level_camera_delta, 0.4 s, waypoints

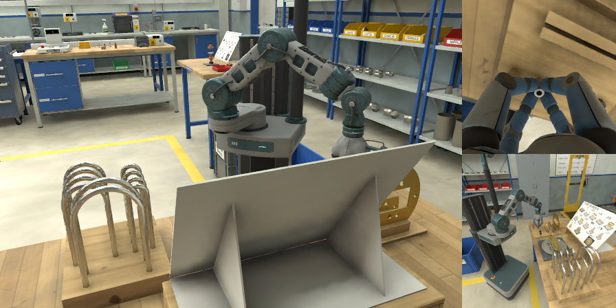R 350 520 1030, 0 100 0, -100 0 4, 12, tips 0 -15 157, 15 0 157, 0 16 156, -15 0 157. Base. Camera 561, -1 37 93, 100 2 0

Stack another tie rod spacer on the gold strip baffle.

R500492500500500500488t500506497i489500494m500489495r512500494 B500500500
